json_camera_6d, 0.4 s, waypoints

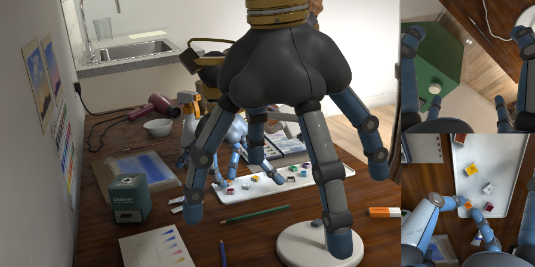R 67 112 1141, 12 93 34, -53 35 -77, 22, tips 0 -20 179, 144 0 159, 0 21 179, -146 0 157. L 98 60 498, 13 93 34, -22 -31 93, 195, tips 0 110 179, 110 0 179, 0 -110 179, -110 0 179. Base. Camera 526, -12 -93 -34
{"right": {"position": [0.067, 0.112, 1.141], "rotation": [0.840, 0.088, -0.536, -0.529, 0.354, -0.771], "gripper": 0.022, "thumb": [0.000, -0.020, 0.179], "index": [0.144, 0.000, 0.159], "middle": [0.000, 0.021, 0.179], "ring": [-0.146, 0.000, 0.157]}, "left": {"position": [0.098, 0.060, 0.498], "rotation": [-0.967, 0.192, -0.170, -0.223, -0.307, 0.925], "gripper": 0.195, "thumb": [0.000, 0.110, 0.179], "index": [0.110, 0.000, 0.179], "middle": [0.000, -0.110, 0.179], "ring": [-0.110, 0.000, 0.179]}, "base": [0.000, 0.000, 0.000]}

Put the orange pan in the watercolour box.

{"right": {"position": [0.067, 0.112, 1.142], "rotation": [0.840, 0.088, -0.536, -0.529, 0.354, -0.771], "gripper": 0.005, "thumb": [0.000, -0.013, 0.179], "index": [0.147, 0.000, 0.157], "middle": [0.000, 0.011, 0.178], "ring": [-0.146, 0.000, 0.157]}, "left": {"position": [0.098, 0.060, 0.498], "rotation": [-0.967, 0.192, -0.170, -0.223, -0.306, 0.925], "gripper": 0.195, "thumb": [0.000, 0.110, 0.179], "index": [0.110, 0.000, 0.179], "middle": [0.000, -0.110, 0.179], "ring": [-0.110, 0.000, 0.179]}, "base": [0.000, 0.000, 0.000]}
